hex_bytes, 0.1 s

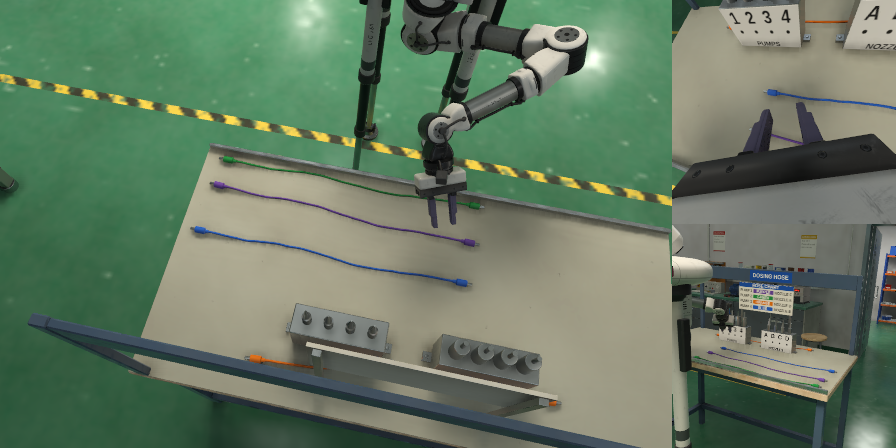R 269 1131 520, 16 69 -70, -98 3 -19, 34. Base. Camera 2149, 1 91 41, 100 -1 0

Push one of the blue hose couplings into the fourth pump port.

8088078628A47FA747B04800800800
